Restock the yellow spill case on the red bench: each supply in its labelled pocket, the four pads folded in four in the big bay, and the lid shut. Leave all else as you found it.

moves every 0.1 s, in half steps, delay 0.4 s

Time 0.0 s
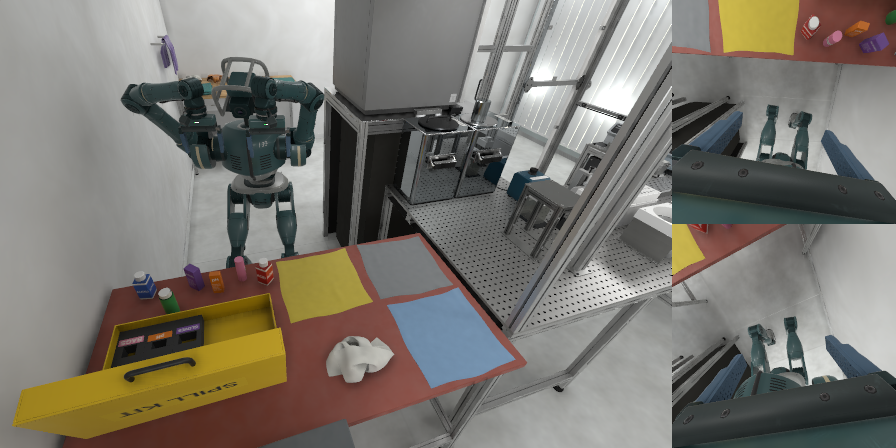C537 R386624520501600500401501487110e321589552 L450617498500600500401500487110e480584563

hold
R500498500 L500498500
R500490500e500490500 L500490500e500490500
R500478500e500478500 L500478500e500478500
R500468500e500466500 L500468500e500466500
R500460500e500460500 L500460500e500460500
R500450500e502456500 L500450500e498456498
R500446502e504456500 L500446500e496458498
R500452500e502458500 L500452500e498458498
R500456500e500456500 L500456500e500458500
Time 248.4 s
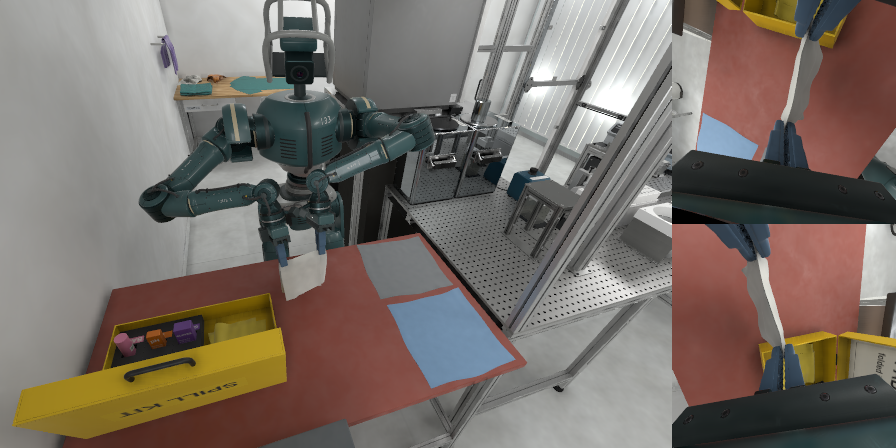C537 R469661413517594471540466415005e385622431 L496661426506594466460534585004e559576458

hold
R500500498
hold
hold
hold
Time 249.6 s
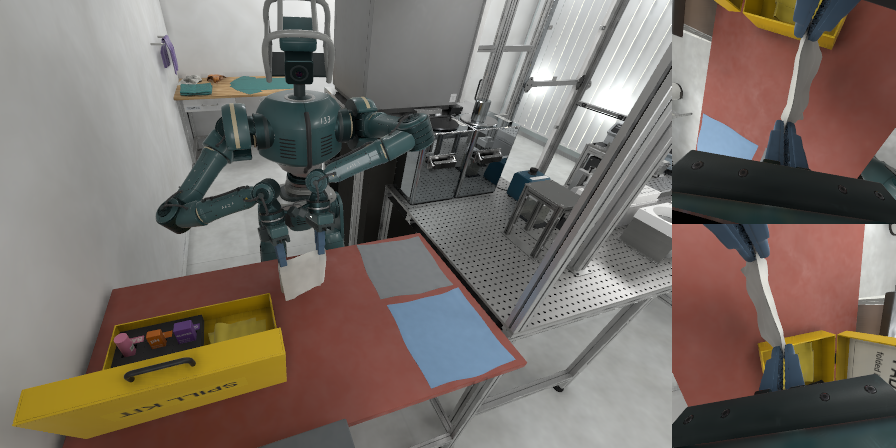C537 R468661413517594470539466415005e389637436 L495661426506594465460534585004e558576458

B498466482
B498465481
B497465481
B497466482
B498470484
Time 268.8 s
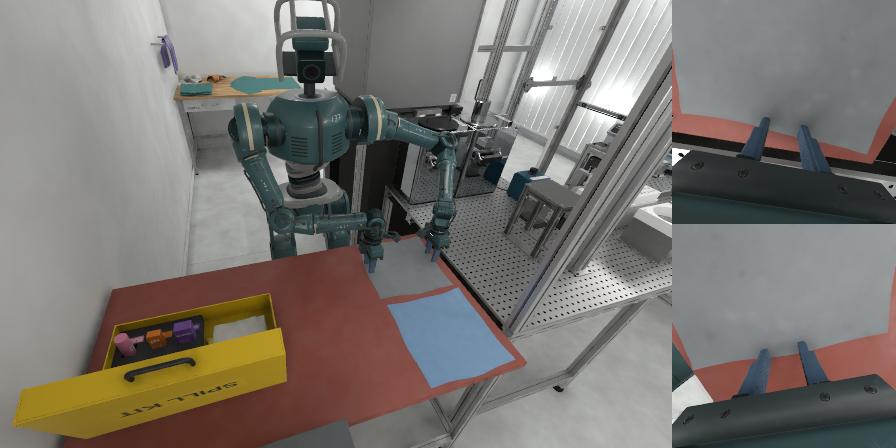C537 R539708459500600500525500403039e464654458 L601708476500600500475500597040e611619543

hold
hold
hold
R498504500500500502490 L500504500500500500490
R498504500500500502490 L500504500500500500490
R500504500500500500490 L500504500500500500490
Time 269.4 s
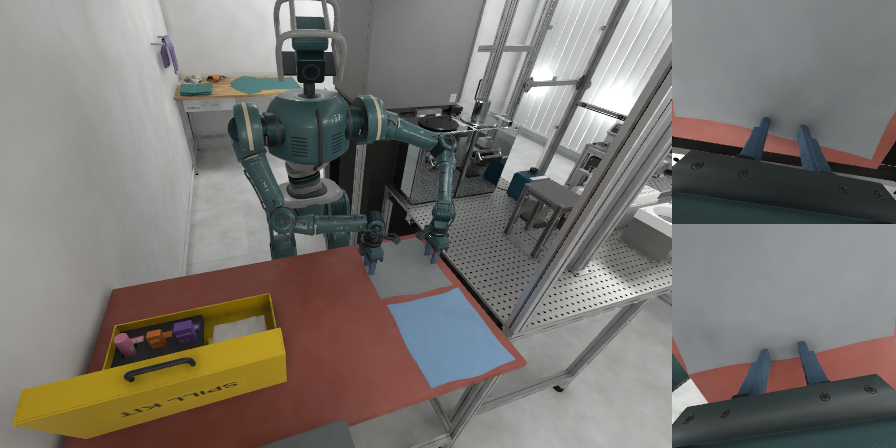C537 R539709459500600500526500403039e464654459 L601710476500600500475500597040e611620542

R500504498498500500490 L500502500500500500490
R500504498498500500490 L500502500498500500490
R498504498500500500490 L500504498498500502490
R498504498500500500491 L500504500500500502493
R498504498500500500495 L500502500500500500495
R498504498500500502495
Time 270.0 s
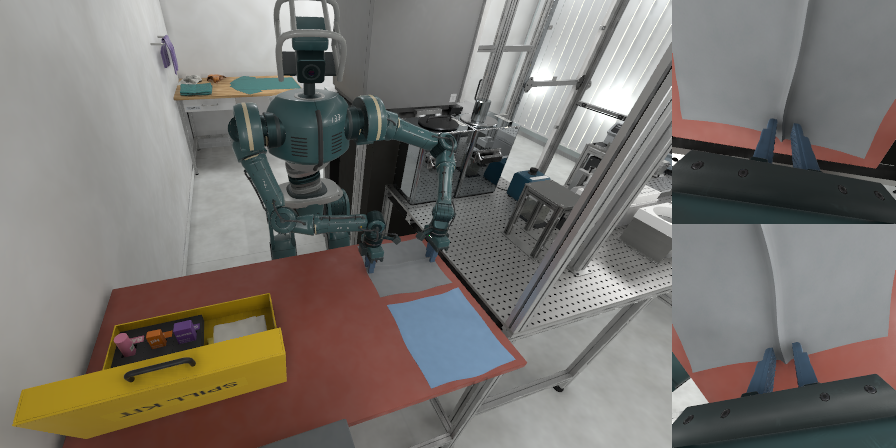C537 R539709459500600500526500403020e464654459 L601710477500600501474500597020e611621542

hold
hold
hold
hold
hold
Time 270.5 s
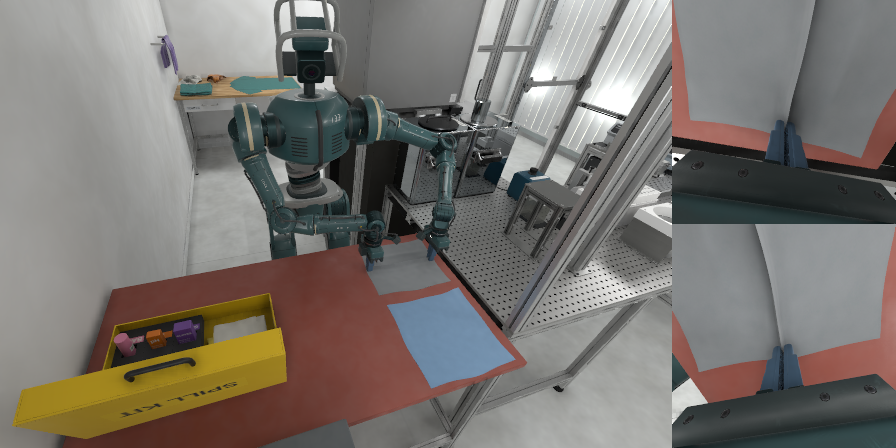C537 R539709459500600500526500403003e464654458 L601710476500600500474500597003e611620542

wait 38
R498500498 L500500500
R498498498 L500498500
R500494500 L500492500
R500490500 L500488500
R500482500 L500480500
R498474498 L500474500
R498464500 L500462500
R498456500 L498454500
R498446498 L498444500
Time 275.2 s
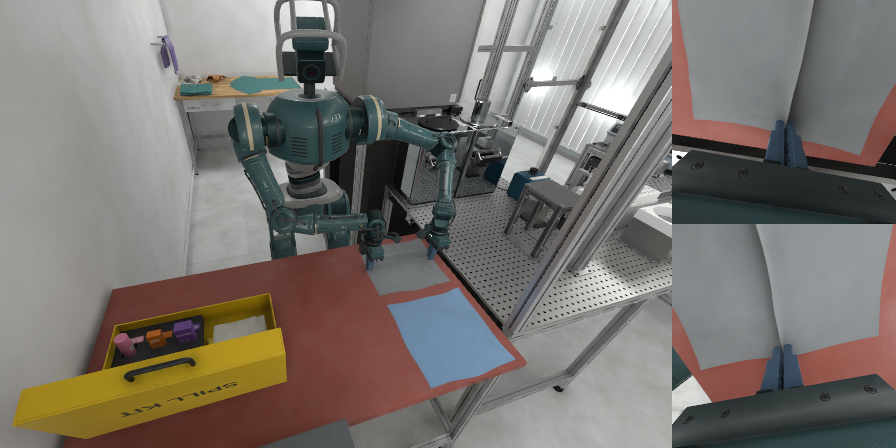C537 R539708459499600500526500403003e464654458 L601708476500600500474500597003e611620542

R496440498 L496436498
R494434498e501474468 L494430498
R492432499500500500500e500460452 L492430499
R490432497e500452448 L490430499
R488438495e498450450 L484434497
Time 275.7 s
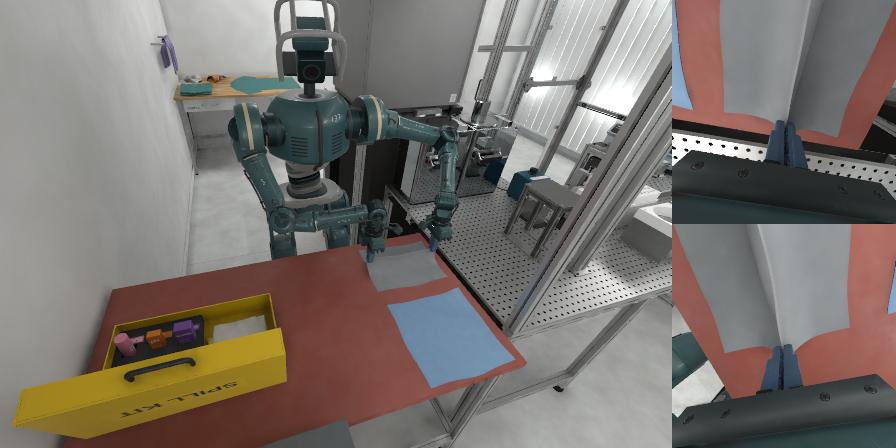C537 R539696459500600500526500403003e464652456 L600696476500600500474500597003e612614545

R475446490500498500500e486450447 L468448497500496500500
R461458485500494500500e469454444 L452462496502492500500
R448470482502492502500e457454445 L437472495502490500500
R442476479502490502500e447452446 L429478496500490502500
R438482475500490502500e442450449 L429484496500490502500
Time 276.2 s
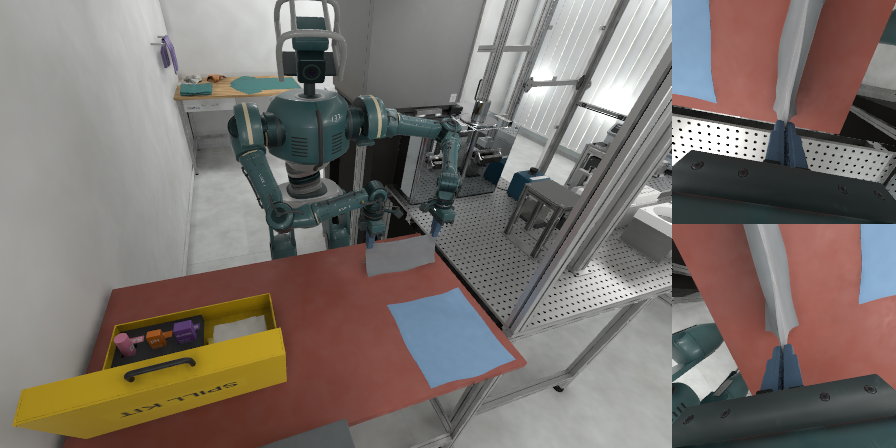C537 R536679458500600500526500403003e464642445 L597678476500600499474501597003e613608547

R436486475502490500500e438462459 L427488496502490502500
R434490475502490502500e435480471 L425492494502492502500
R434496477504490502500e434492481 L425496494502492502500e494534450
R434498477504490502500 L425500496502490502500e490534447
R434500477502492502500 L425500496504490502500
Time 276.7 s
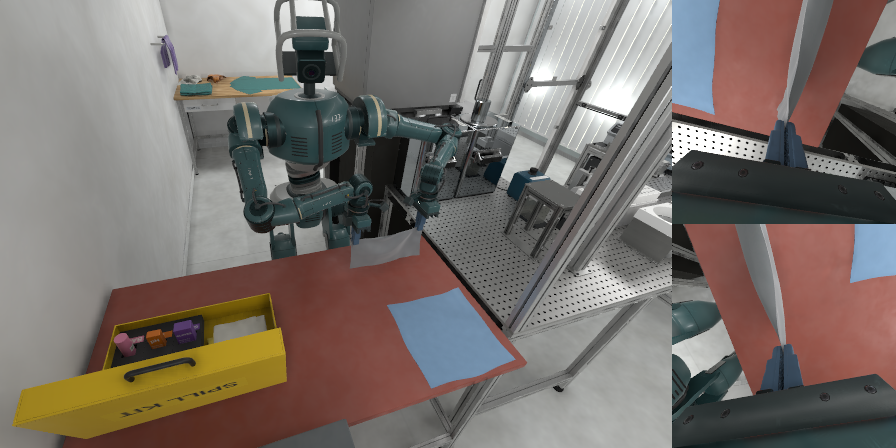C537 R522672452500600500534500406003e453630431 L580671475500600500465500594003e613611542

R434500475502492504500 L423502494504492504500
R434502475504490504500 L425502494502492502500
R434500477504490502500 L425500496502490502500
R434500477502490502500 L425500496504490502500
R432500477502490504500 L423500494504490504500e470522430
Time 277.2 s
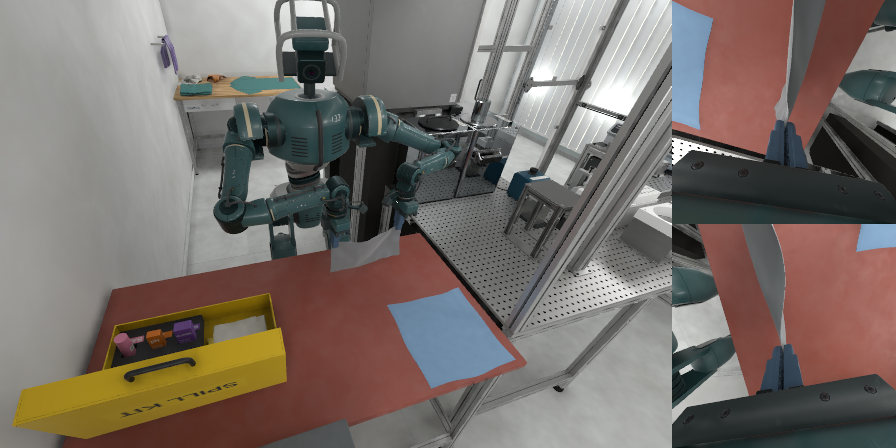C537 R504671446499600502541502409003e435626425 L560671473499600503458497591003e611621529

R432500477504490504500 L423500494502490504500e472500426
R434500477504490502500 L427500494502492502500e470498428
R434500475502490502500 L425500496502492502500e464500427
R436500477502492502500 L427500496504492502500e462500431
R440500477502492502500 L431498496504492502500e463494435
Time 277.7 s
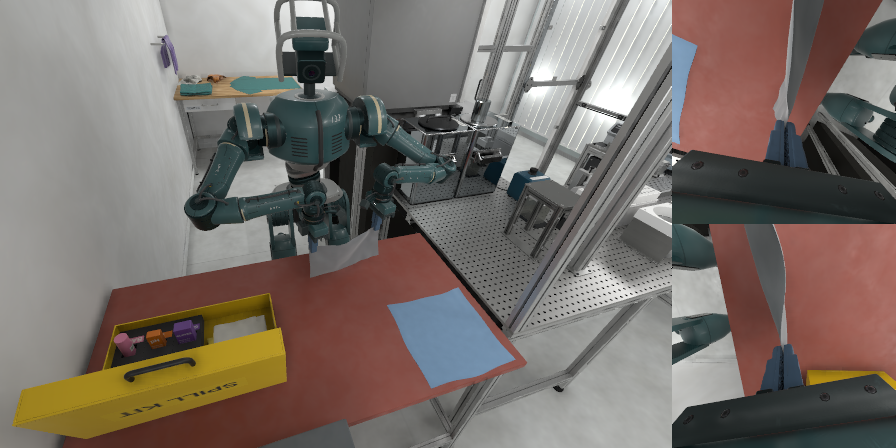C537 R486671440497600505550506413003e416624426 L541671472496600505450494586003e604631512

R446500482502492502500 L442500497502492502500e465490445
R453500484502494502500 L448500496502492502500e468498456
R465500487502496502500 L460500497e472506470
R471500488502496502500 L468500499502496502500e474508478
R477500492500496502500 L474500498
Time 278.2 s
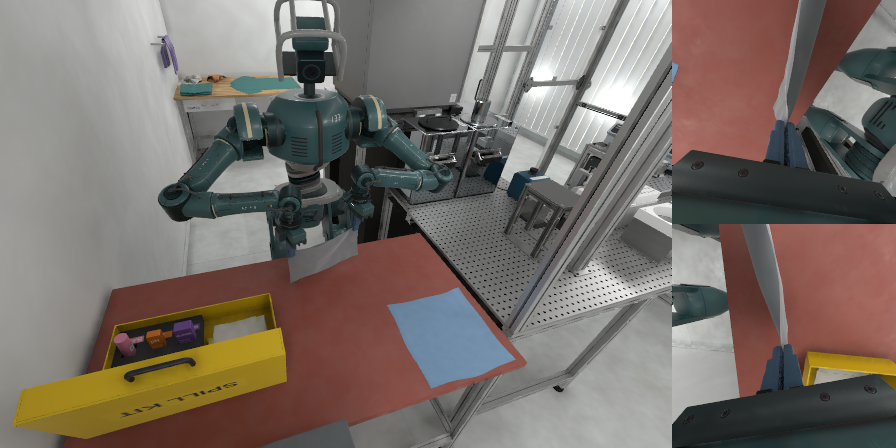C537 R470671434495600507556509418003e399620430 L522671471495600508444491582003e594630494

R483500493 L480500498500498502500
R492500497500498500500
L496500500
hold
hold
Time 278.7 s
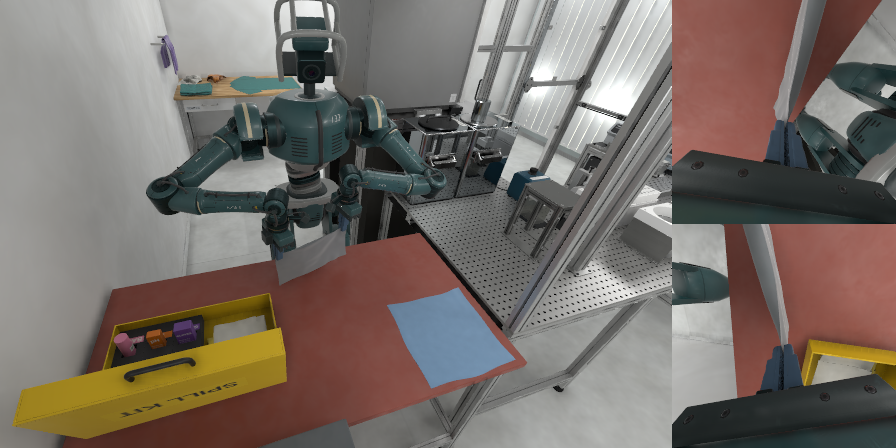C537 R461671431494599508560510420003e390617433 L512671470494599509440490580003e587631485

hold
hold
hold
hold
R500506500 L502506500
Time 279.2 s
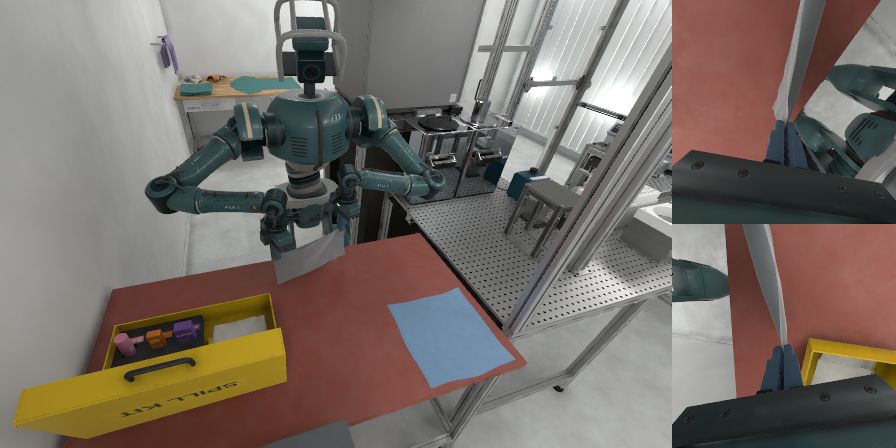C537 R460671431494599508560510421003e389617434 L511671470494599508440489579003e586631484

R500512498502500502500 L502512498502500502500
R502522496504500504500 L504522496504500502500
R504528494504500504500 L505528494504500502500
R511532487504500504500 L511532487504498504500
R516534481504500504500 L516534481504500506500
R520534474506500504500 L520534474506500505500
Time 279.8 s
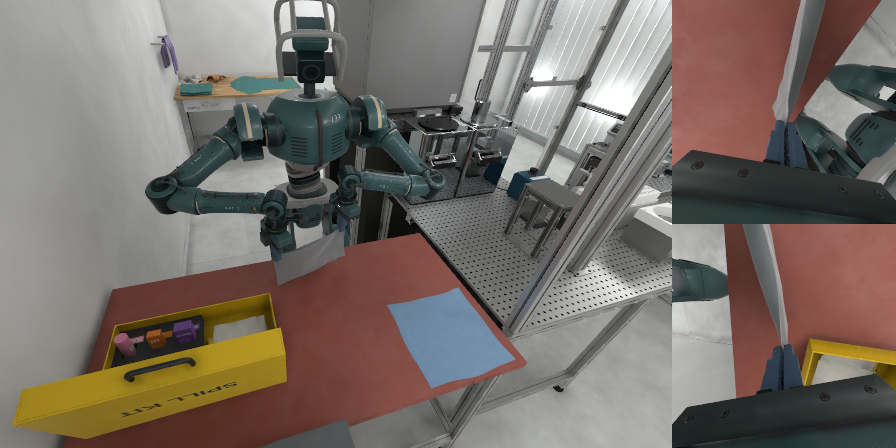C537 R461672431493599509560511421003e389617434 L512672470493599509440489579003e586632485

R520534472506500504500 L522534470506500504500
R522534470504500504500 L522532470504500504500
R524534470504500504500 L522534470504500504500
R524532470504500504500 L524534470504500504500
R522532470504500506500 L524532470504500504500
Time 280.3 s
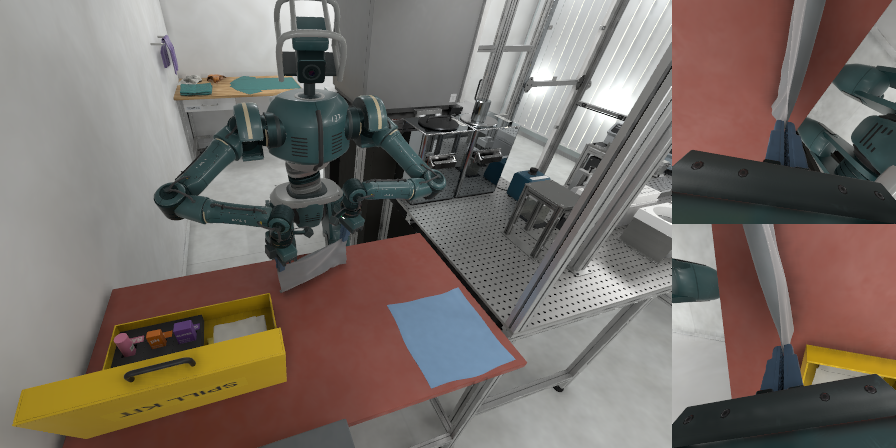C537 R464680427490599514559517421003e395621432 L515680466490599514441483579003e588634489

R522534470504500506500 L522532470504500504500
R522534470504500504500 L522532470506500505500
R522534470504500504500 L522532470506500505500
R524532470506500504500 L524534470504500504500
R524532470506500504500 L522534470504500504500
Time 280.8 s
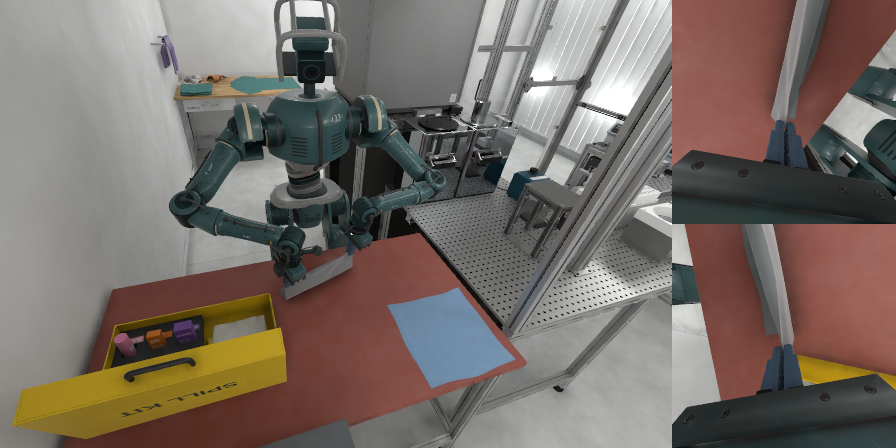C537 R469689419486597519559523422003e405625429 L521689458486597518441477578003e589635491

R524532470504500504500 L522532470504500504500
R522532470504500504500 L522532470504500504500
R522530472504500504500 L522530472506498504500
R518526474504500504500 L518526476506500504500
R516520479504500504500 L516520479504500504500
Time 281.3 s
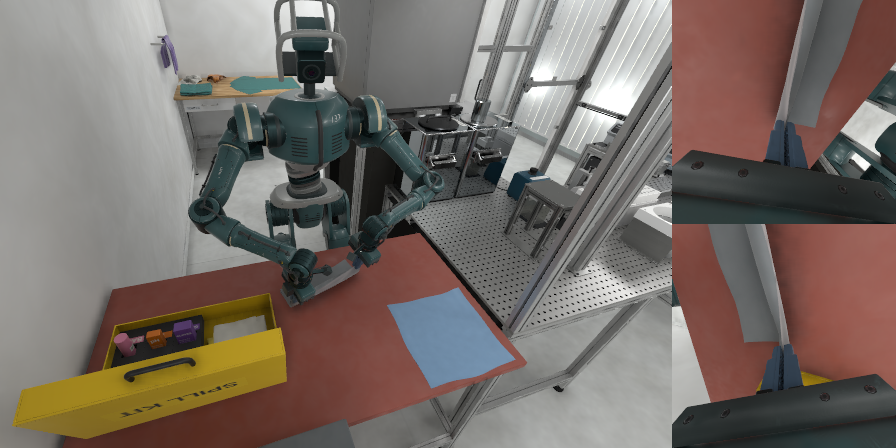C537 R475698411482595524557530424003e418629427 L527698450482596524443470576003e588636491

R511512483502500504500 L513512485502500504500
R507508489502498504500 L509508489502500504500
R504504494
R502502498500500500500
hold
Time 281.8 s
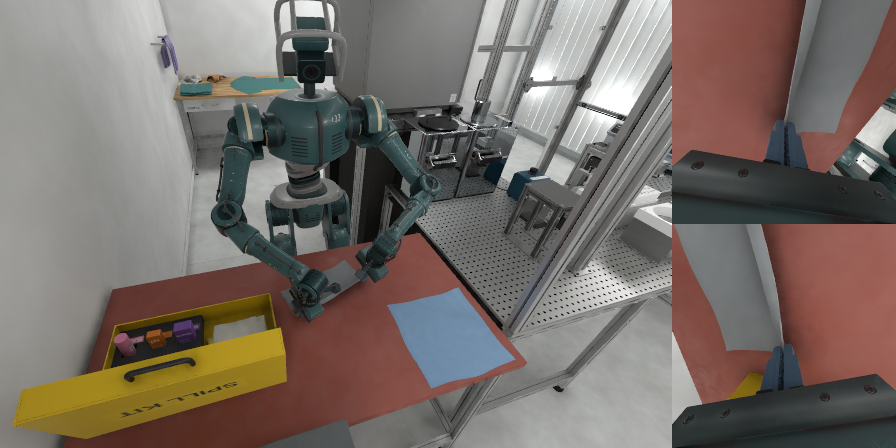C537 R481706404479593529556536426003e432631428 L532706443479593529444464574003e584638488

hold
R500500500500500500519 L500500500500500500519
hold
hold
hold
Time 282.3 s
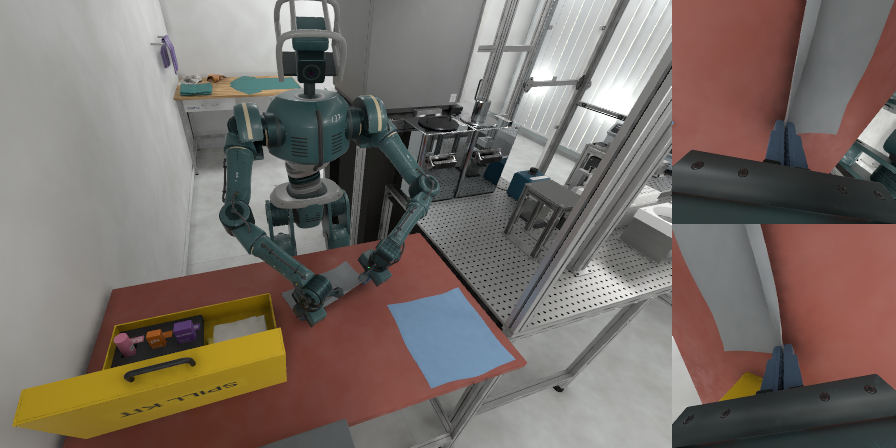C537 R482707403477593530556538426003e436631428 L533707442477593530444462574003e583638488

hold
hold
hold
hold
R504492496 L504492496
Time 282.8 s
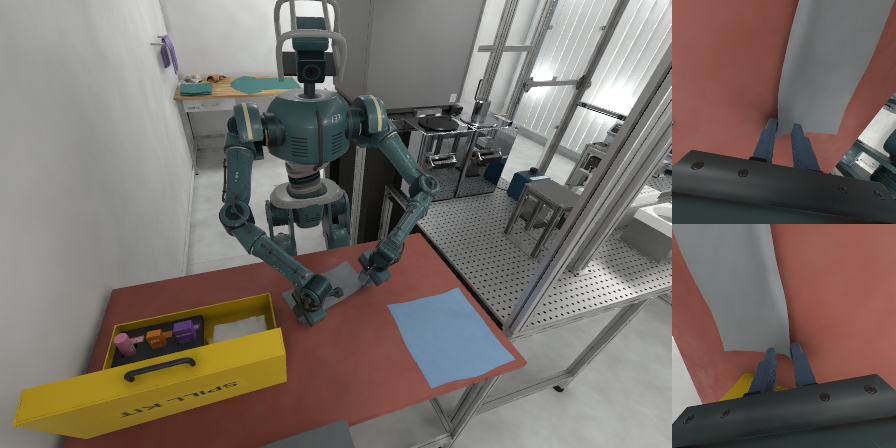C537 R482707403477593530556538426022e436631428 L533707442477593530444462574022e583638488

R505484494500500500503 L505486492500500500503
R507478489 L509478489
R509476487 L509476487500500500503
R511472489498502500500 L511472485
R510470495498504500503 L509470483500504498500
R505476510494512498500 L505476484494512496500
R498484524490522497500e451496494 L497484486490520497503
R493492537488526497500 L493490487488526497500
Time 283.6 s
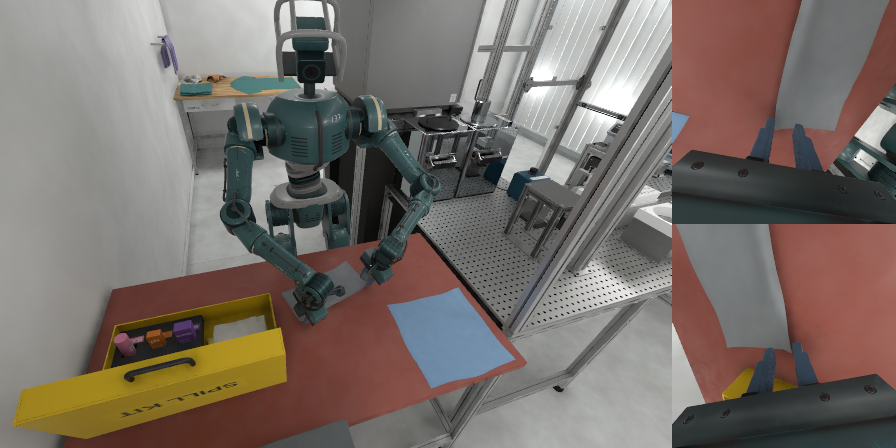C537 R483703401477593530556538426025e438629427 L534702440477593530444462574026e584636487

R491494541488528495503 L491494487486528497500
R492496545488528495500 L491496487486528495500
R492496545486528497500 L491494487486528495504
R494496545488528497500 L491494487486528495500
R492496545488530495503 L491496487486528497500e497486486
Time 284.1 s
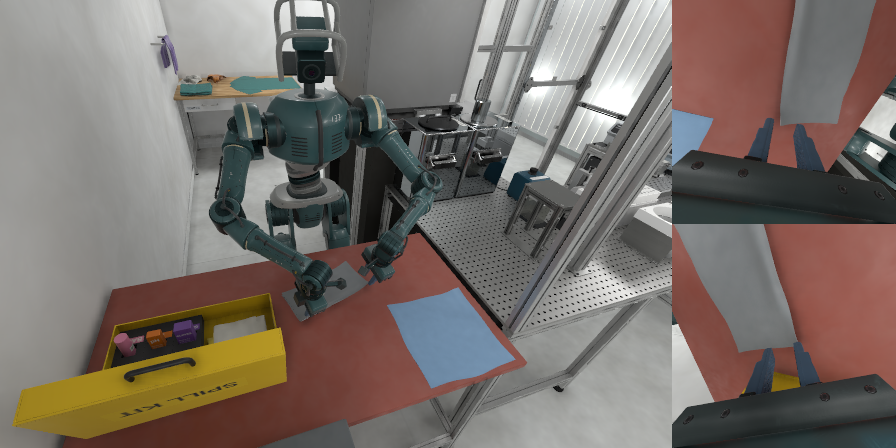C537 R484697404482595526546531417028e429628426 L535697436483595526454468583029e584633484

R491494543488530495500 L491496487488528497500e497486488
R490494545488528495500 L491494487486528495503
R491494543488528497500 L491494487486528495500
R491496543488528497504 L491494485486528497500
R491496541486528497500 L489494485486528497500
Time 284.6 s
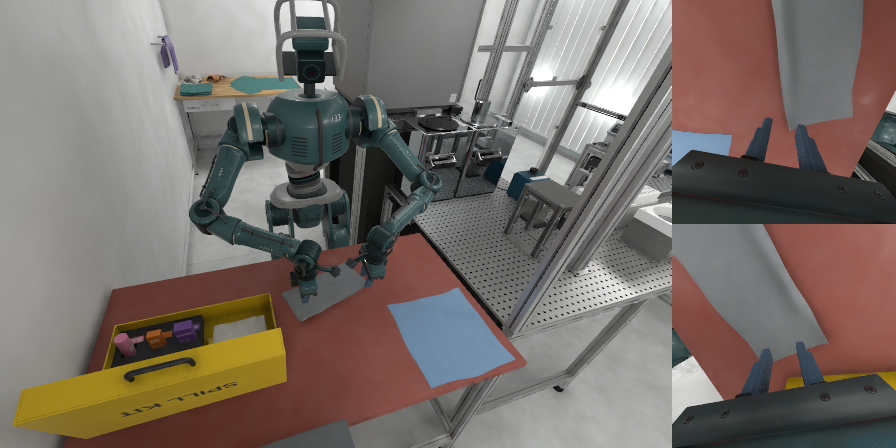C537 R482696416492598517523518404034e415630429 L533696432492598517476481595033e582631481

R491496541488528495500 L489496487488528495500
R497498538490530495500 L485498489490528497500
R503502532492530495500 L481502489492530499503
R508508527496530496500e500512506 L477506492496530500500
R512510523498530494500 L475508494500532500500
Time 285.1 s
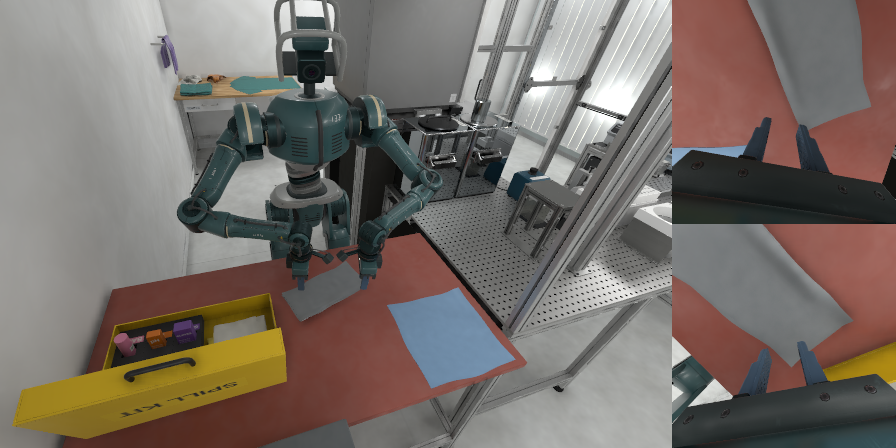C537 R479694427498600505498505400038e406632432 L530694428498600506502494600036e582629479

R516508521498530494500 L474510496500532500500
R516508521498532494503 L472510496500532500500
R516510519496532494500 L472510496500530500500
R516510521495532492500 L472508496500532500500
R516510521495530492500 L474508496500532500503
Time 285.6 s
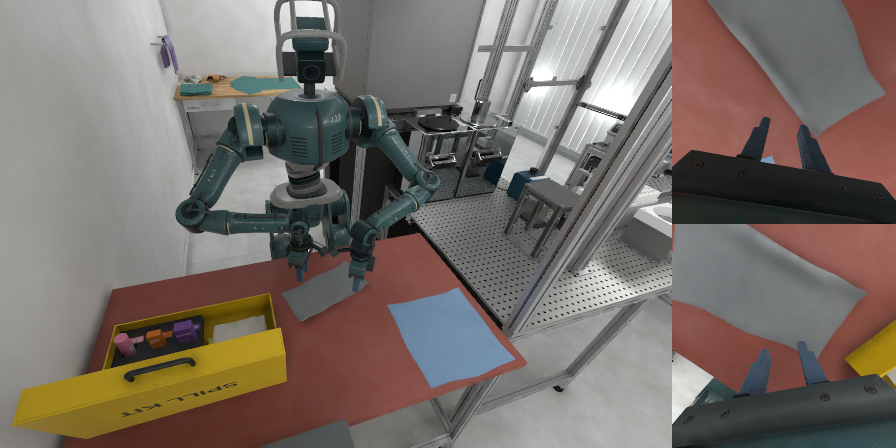C537 R480695435503600498471499404038e403636435 L525695426500600501529499596039e578628477

R516510521498530494500 L474508496500530502500
R514510521498530494500 L474510496500530502500
R514508519498528494500 L474510496500528500500
R511508515498524494500 L476508496500526500500
R511506513498520496500 L480506496500522500500
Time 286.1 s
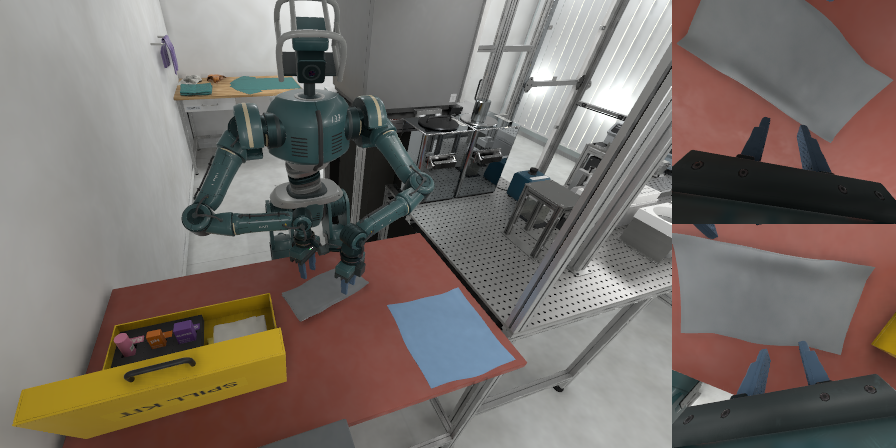C537 R484698441508599493444498417041e405641439 L517698425500600501555499583042e573629473

R509504511498516496500 L486506497500516500500
R507504509498514498500 L488504499500512500500
R504504506498512498500 L490504501500510500500
R502504506500508498500 L492502501500508500500
R502502504500504498500 L496502498500506500500
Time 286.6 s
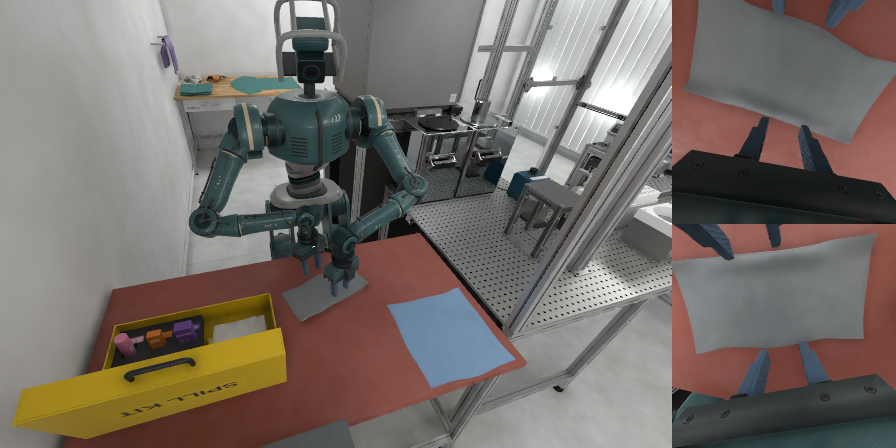C537 R488700445510599488426500433041e408647442 L511700424499600501574500567042e567629471

hold
hold
hold
L500506500
R500502500 L498514500500502500500
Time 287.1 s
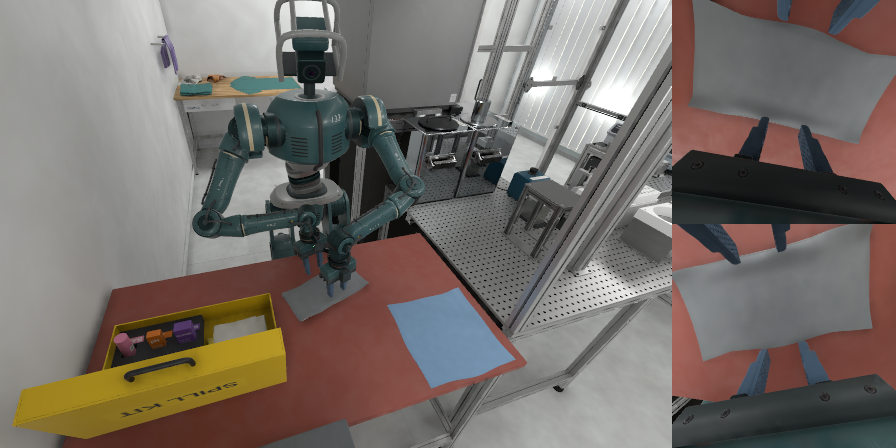C537 R489701447511598486420500440041e409649444 L509701424499600502580500560042e565629470

R500506498502502502500 L496522502500504500500
R502510498 L496524500500504500500
R502510498502502502500 L498522500500504500500
R502510500 L498520500500504500500
R502508500502502502500 L498516500
R502510500502502502500 L498514500
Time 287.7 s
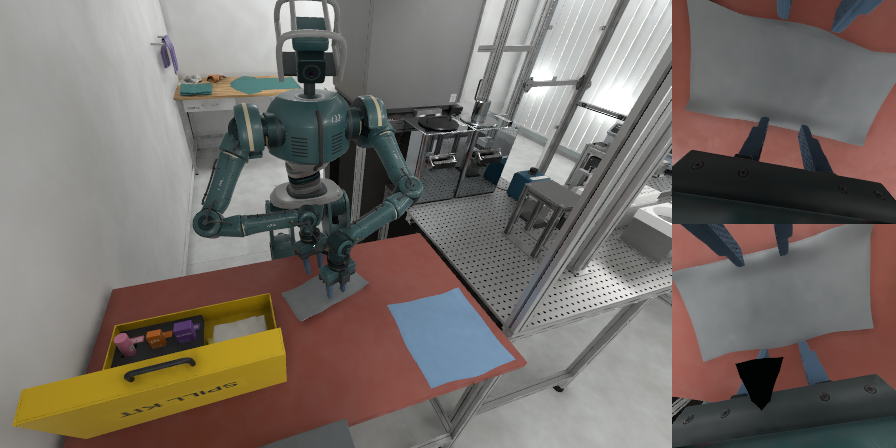C537 R489701447510599487420500440041e409649444 L508703424499600502581500559042e564630470

R502510498502502502500 L500512500
R502510498502502502500 L500510500
R502508498 L502506498
R502508500502502500500 L504502494
R502506500 L507500491
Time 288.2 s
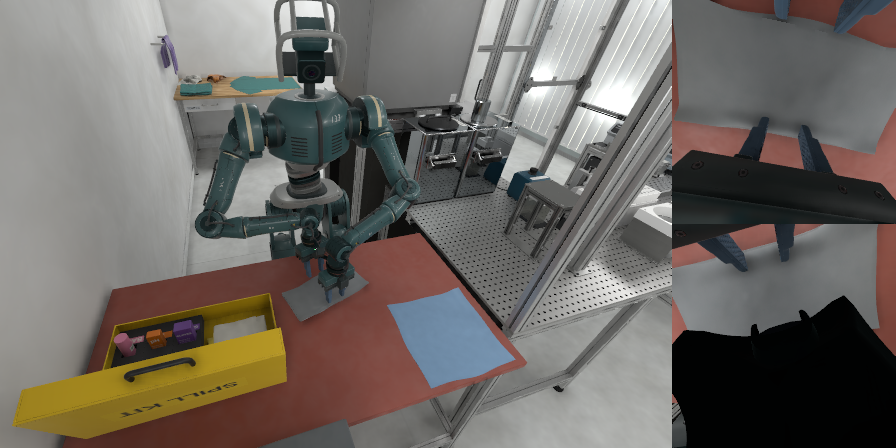C537 R490704447508599489419500442041e410650445 L508708424499600502582500557042e562633470

R502504498500502502500 L507498491
hold
R500502500500500500500 L502500498
hold
hold
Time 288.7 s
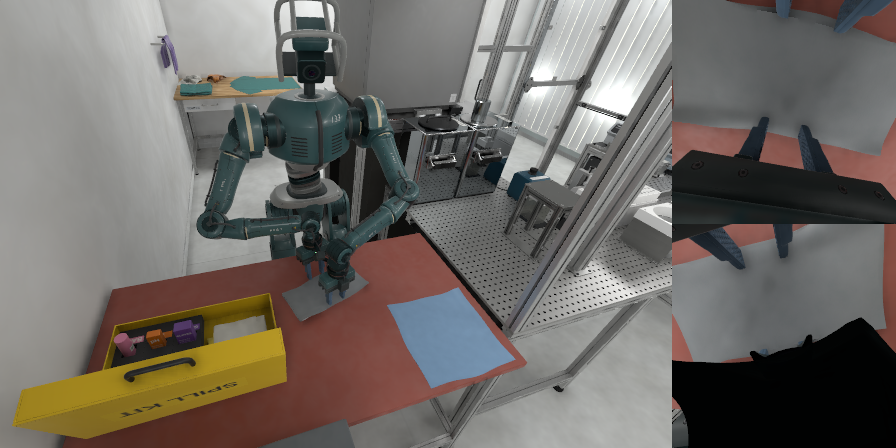C537 R490706447508599490418501443041e411651445 L508710423499600502582500557042e562633470

L500502500
L500504500
R498502500 Le500494498
L500502500
R498504502 L502502498
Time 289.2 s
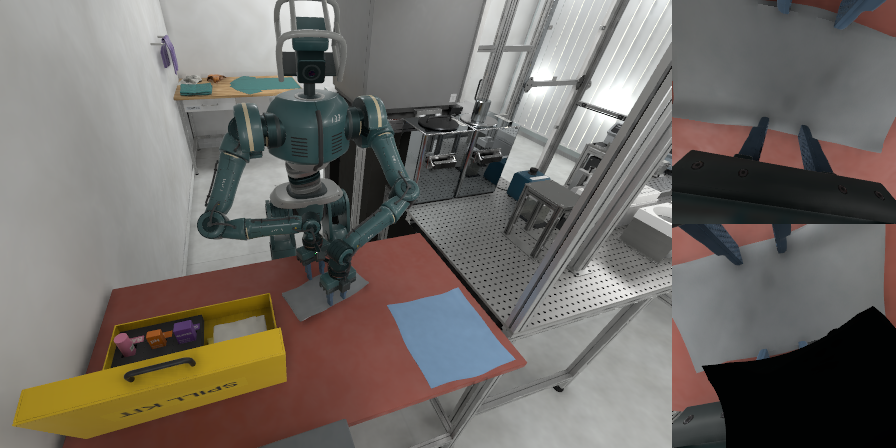C537 R490707447507599490418500443041e411651445 L509710422499600502582500557042e562633470

R500504502 L504502496
L505502494
R500502500 L505502492
hold
hold
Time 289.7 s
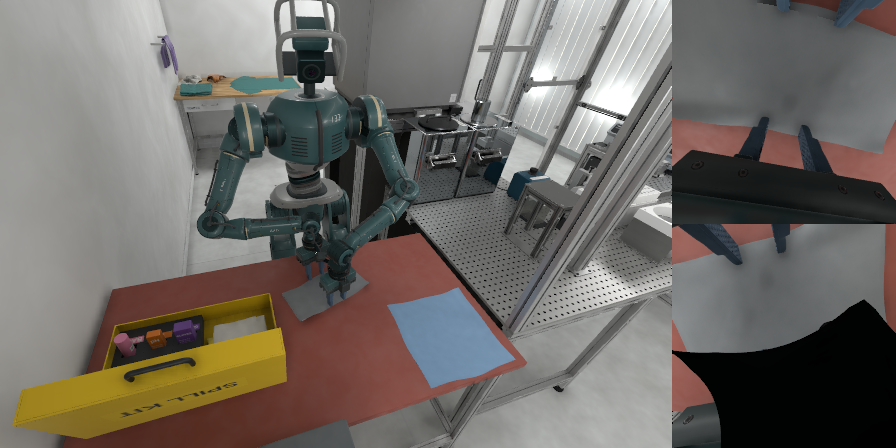C537 R490707447507599490418500443041e411651445 L509710422499600502582500557042e561632470

L502502498
hold
hold
R500504500504500504500
R500508500509500507500
R502508498
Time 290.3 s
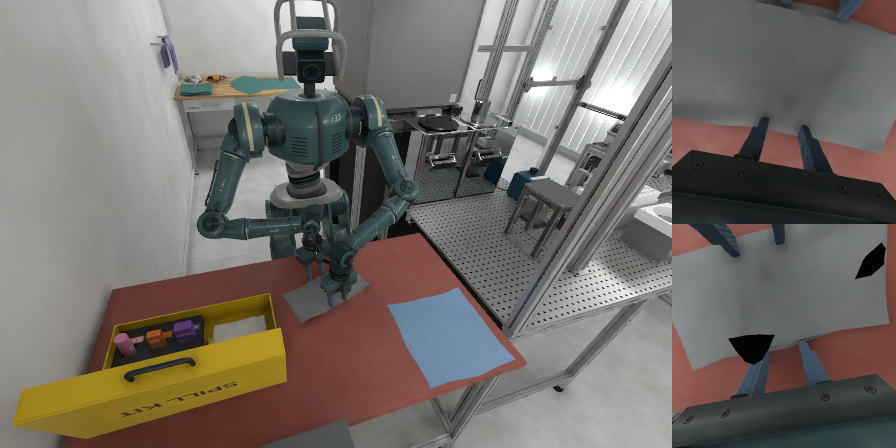C537 R490708447507599490418500443041e411651446 L510710421499600502582499557042e561632470

R502508498
R500508500502500500500
R500508502
hold
hold
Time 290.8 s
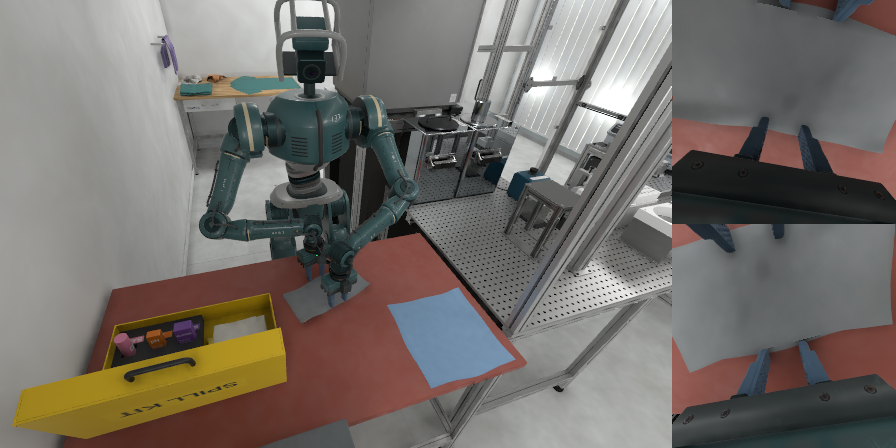C537 R490709447504600494418500443041e413651445 L510710421499600502582500557042e561632470

hold
R500504500500500500490 L500504500500500500490
R500504500500500500490 L502504500500500500490
R500504500500500500490 L502504500500500500490
R498504500500500500490e502496494 L500504500500500500490
R498504500502500502490e502496494 L500504500500500500490
R498504500502500502490 L500504500500500500490
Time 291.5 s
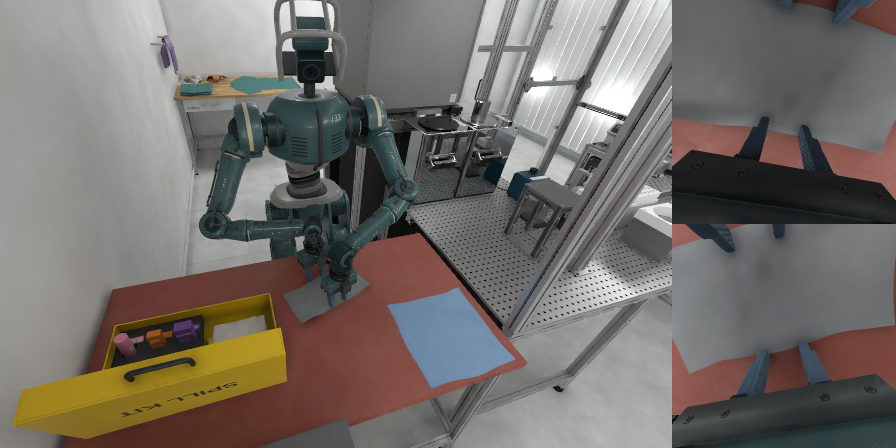C537 R490709447504600494418500443037e413651445 L510710421499600502582499557037e561632470

R498504500500500500490 L500504500500500500490
R498504500500500500491 L500504500500500500493
R498504500500500502494 L502504500500500500493
L502504500500500500495
hold
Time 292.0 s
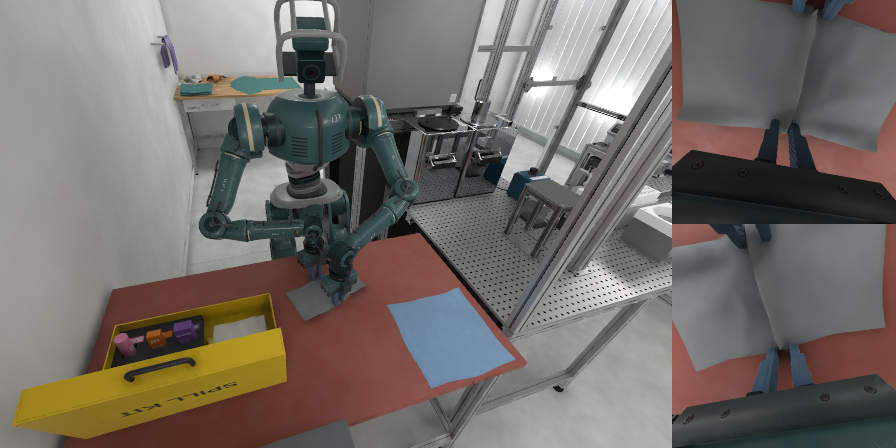C537 R490709447504600495418500443013e413651445 L510710421499600502582500557014e561632470

hold
L502504500500500500500
hold
hold
hold
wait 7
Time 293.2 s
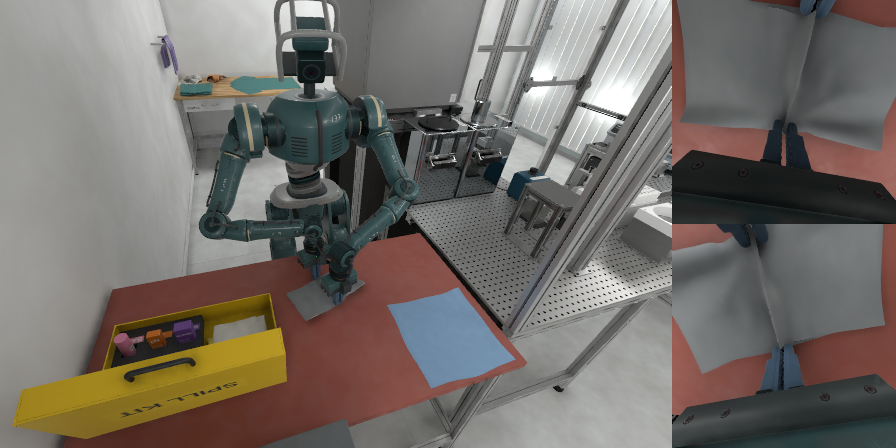C537 R490709447504600494418500443003e413651445 L510710421499600501582500557007e561632470

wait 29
R498500500 L502500500
R498498500 L502498500
R500494500 L500494500
R500490500 L500490500
R500486500 L500486502
R500480500 L500482502
R500470500 L500470500
R500464500 L500464500
R498456500498496502500 L500456502498498502500
R498454498 L500452502498496502500
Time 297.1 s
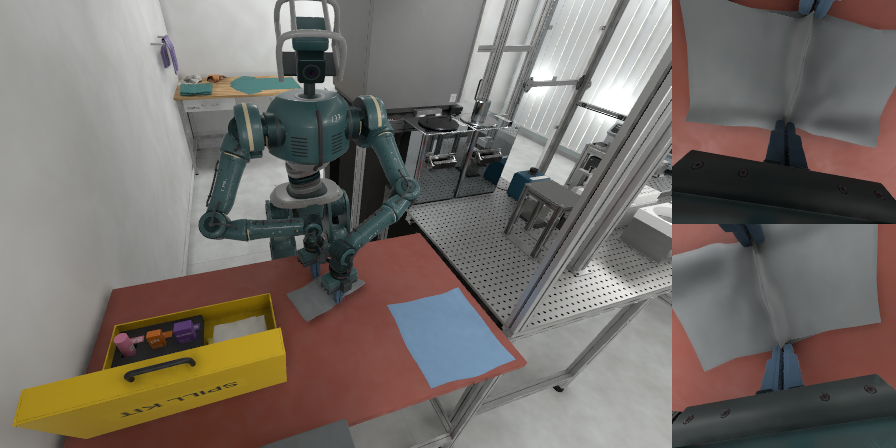C537 R490708447504600494418500443003e413651444 L510708421499600502582500557002e562631470

R500468498498496502500 L502468502
L500488500500498500500
hold
hold
hold
